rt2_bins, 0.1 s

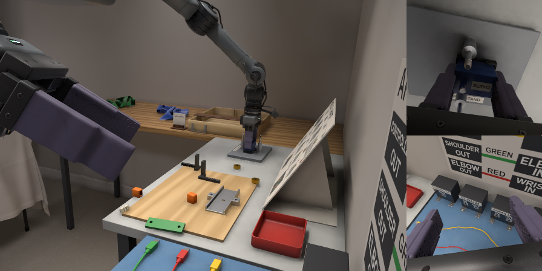R 374 -435 1178, 79 27 -55, 38 -92 9, 94. L 414 583 867, 0 0 -100, -20 -98 0, 49. Base. Camera 506 -677 1263, -22 94 -28, 97 23 3

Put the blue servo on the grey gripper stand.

0 128 128 128 128 128 128 0 128 128 126 128 128 128 149 128 128 128
